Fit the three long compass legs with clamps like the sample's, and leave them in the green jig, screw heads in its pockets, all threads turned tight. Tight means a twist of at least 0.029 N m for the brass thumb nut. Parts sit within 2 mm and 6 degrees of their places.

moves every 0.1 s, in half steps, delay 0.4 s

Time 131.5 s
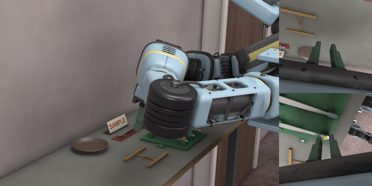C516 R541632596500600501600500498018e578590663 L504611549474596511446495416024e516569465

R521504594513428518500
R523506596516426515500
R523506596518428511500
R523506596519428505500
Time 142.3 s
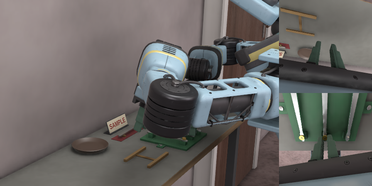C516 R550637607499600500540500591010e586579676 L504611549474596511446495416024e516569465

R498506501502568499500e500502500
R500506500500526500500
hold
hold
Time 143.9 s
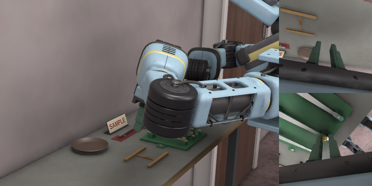C516 R549636607500600500594500533016e585581675 L504611549474596511446495416024e516568465

R497498502500384500500
R497500502500384500500
R497502500500384500500
R499500498500386500500e499488498
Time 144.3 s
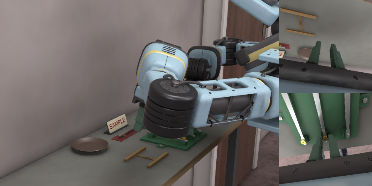C516 R549636608500600500537500593016e585579676 L504611549474596511446495416024e516569465

R500500500500386500500
R500500500500384500500
R500502500500386500500
R500500500500386500500
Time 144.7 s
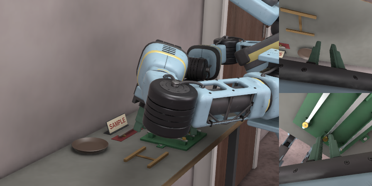C516 R549636608500600500453500588016e585578676 L504611549474596511446495416024e516569465

R500498500500384500500e499490498
R500498500500384500500
R500500500500384500500
R500502500499384498500
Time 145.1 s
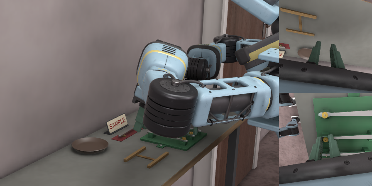C516 R549636608500600500403500523016e585576676 L504611549474596511446495416024e516568465

R500502500500384500500e498494497
R500502500500386500500
R500500500500384500500
R500500500500386500500
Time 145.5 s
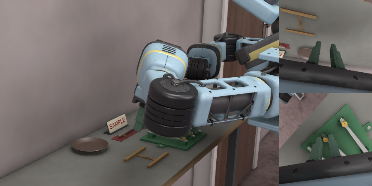C516 R549636608500600500420500441016e585575676 L504611549474596511446495416024e516568465

R500500500500386500500e498490497
R500500500500384500500
R500500500500390500500
R500500500500432500500
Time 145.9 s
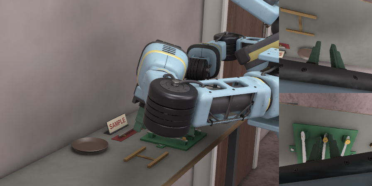C516 R549636608500600500493500400016e585574676 L504611549474596511446495416024e516568465

hold
hold
R500500500500500500500
hold
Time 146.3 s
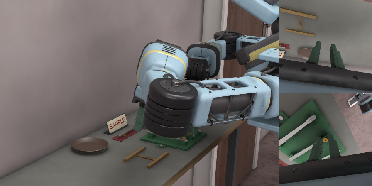C516 R549636608500600500570500428016e585573676 L504611549474596511446495416024e516568465

R500500500500500500484
hold
hold
hold
R500500500500508500500
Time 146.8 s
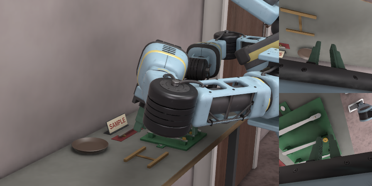C516 R548636608500600500577500436016e585573676 L504611549474596511446495416024e516568465

R500502500500548500500
R500506500500590500500
R500506500500610500500
R502506499500616500500e499502498
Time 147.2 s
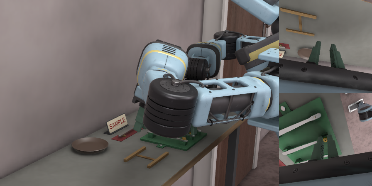C516 R548636608500600500576500435010e585573676 L504611549474596511446495416024e516568465

R502506499500614500500
R502506499500614500500
R502506499499616498500
R502506499499616498500
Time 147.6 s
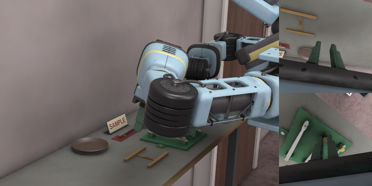C516 R548636608500600500520500402010e585574676 L504611549474596511446495416024e516568465

R500506497499616498500
R500506497500616500500e499504498
R500506497500616500500
R499506498500614500500
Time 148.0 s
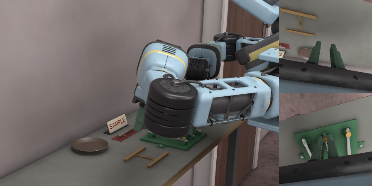C516 R548636608500600500439500420010e585574676 L504611549474596511446495416024e516568465

R500506500498616501500
R500506500498616501500
R499506498500616500500e500508500
R499508498500618500500
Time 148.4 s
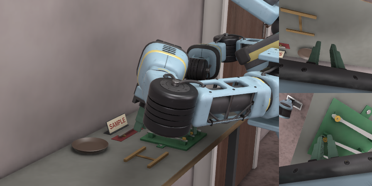C516 R548636608500600501400500494010e585575675 L504611549474596511446495416024e516568465

R500508500500616500500
R500508500498616501500
R500508500498616501500
R500508500500616500500e500508500
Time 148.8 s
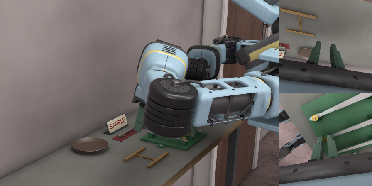C516 R548636608500600501431500572010e585577675 L504611549474596511446495416024e516568465

R500508500499614498500
R500508500500616500500
R500508500500618500500
R500508500500616500500
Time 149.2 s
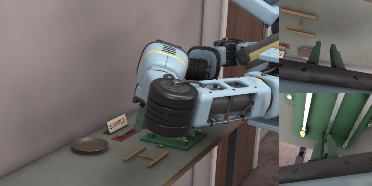C516 R548636608499600500509500600010e586580676 L504611549474596511446495416024e516568465

R501506502500616500500
R501504502500610500500e503508500
R501504502499568498500
hold
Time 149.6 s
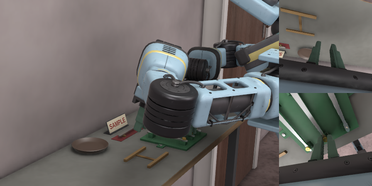C516 R548636608500600500582500558010e586582675 L504611549474596511446495416024e516568465

R500504500500504500500
hold
hold
R500504500500498500510
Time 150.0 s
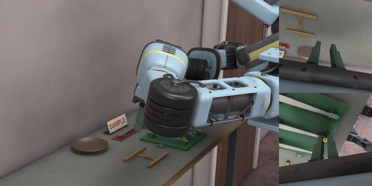C516 R548636608500600500600500499010e586583675 L504611549474596511446495416024e516568465

R500504500500498500506
hold
R500500500500500500500
R500498500500492500500
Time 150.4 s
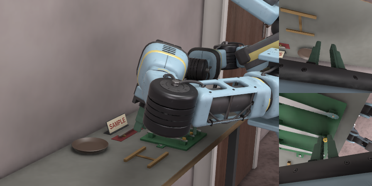C516 R548636608500600500600500498010e586583675 L504611549474596511446495416024e516568465

R500496500500452500500
R500496500500410500500
R500498500500390500500
R500498500500386500500
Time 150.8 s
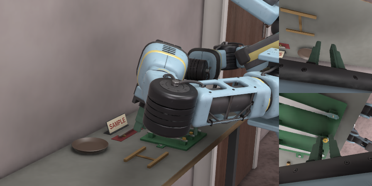C516 R548637608500600500600500499016e586584675 L504611549474596511446495416024e516568465

R500500500500384500500
R500500500500384500500e497484500
R500500500500386500500
R499500498500384500500
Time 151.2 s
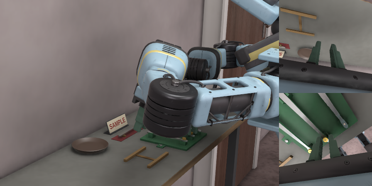C516 R548636608500600500580500561016e586582676 L504611549474596511446495416024e516568465

R500500500500384500500
R500500500500386500500
R500500500500386500500
R500500500500386500500e498488497
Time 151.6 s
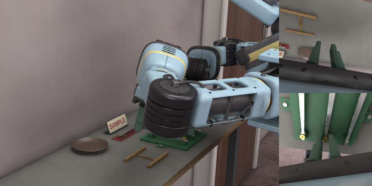C516 R548636608500600500505500600016e585579676 L504611549474596511446495416024e516568465

R500500500500384500500
R500500500500386500500
R500500500500386500500
R500498500500384500500
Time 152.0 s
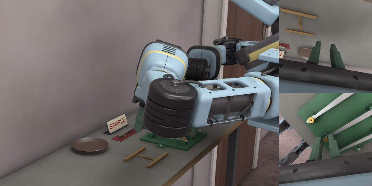C516 R548636608500600500428500569016e585578676 L504611549474596511446495416024e516568465

R500500500500386500500e498488497
R500500500500386500500
R500500500500384500500
R500502500502384499500
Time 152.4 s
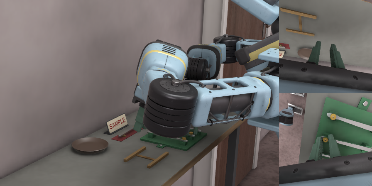C516 R548636608500600500400500490016e585577676 L504611549474596511446495416024e516568465

R500502500502384499500
R500500500500386500500
R500500500499386498500
R500500500500384500500e498492497
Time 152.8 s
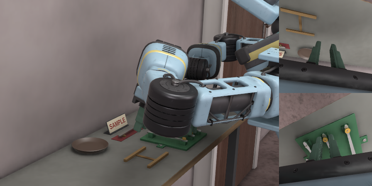C516 R548636608500600500443500418016e585575676 L504611549474596511446495416024e516568465

R500500500500384500500
R500500500500394500500
R500500500500434500500
R500500500500476500500
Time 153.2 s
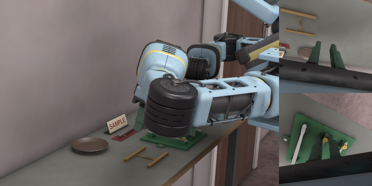C516 R548636608500600500525500403016e585574676 L504611549474596511446495416024e516568465

hold
R500500500500500500500
R500500500500500500483
hold
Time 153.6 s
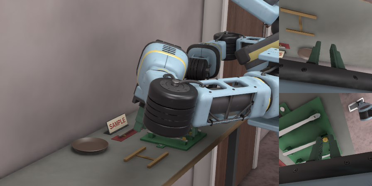C516 R548636608500600500576500435016e585573676 L504611549474596511446495416024e516568465

hold
hold
R500500500500508500500
R500504500500548500500
R500506500500590500500e499500498
